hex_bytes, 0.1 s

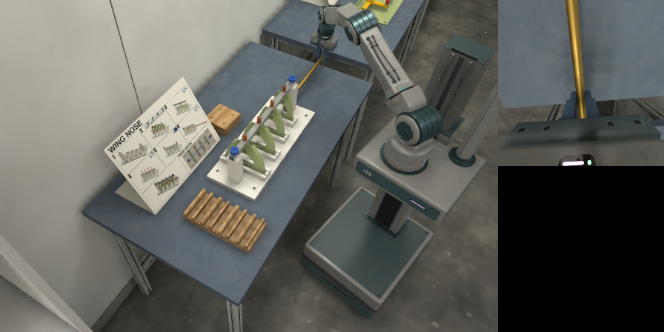R 329 1170 1565, 0 100 1, -86 0 51, 15. Base. Camera 1255, 0 78 62, 100 0 0

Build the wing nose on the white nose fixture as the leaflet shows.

8FC801804800800800FF3800800800
